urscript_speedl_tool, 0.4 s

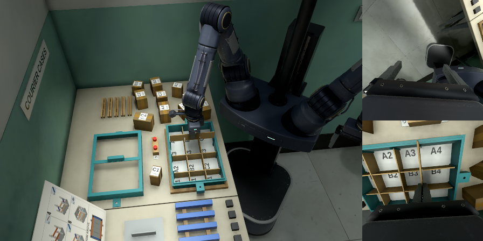R 47 1043 860, 0 100 0, -11 0 99, 2. L 565 825 609, 0 100 0, -84 0 55, 110. Base. Camera 1135, 0 74 67, 100 0 0

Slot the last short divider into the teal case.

speedl(in_tool([0.001, 0.005, 0.011, 0.00, 0.00, 0.00]), a=5) # right
rq_move(255) # right
speedl(in_tool([-0.001, 0.000, 0.000, 0.00, 0.00, 0.00]), a=5) # left
rq_move(0) # left
set_base([0.000, 0.000, 0.000])
